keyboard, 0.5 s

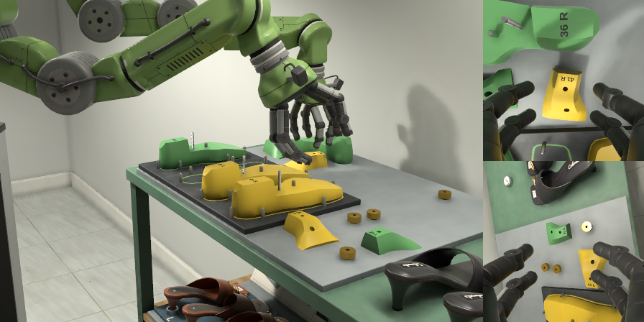R 131 272 991, 53 85 -6, -80 47 -36, 67, tips 18 -41 147, 18 41 146, -18 41 147, -18 -41 147. L 173 392 1473, 4 100 3, 48 0 -87, 65, tips 18 41 147, 18 -41 146, -18 -41 146, -18 41 146. Base. Camera 474, 0 29 96, 100 0 0

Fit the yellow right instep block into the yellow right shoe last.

R> x1 L> f45 s1
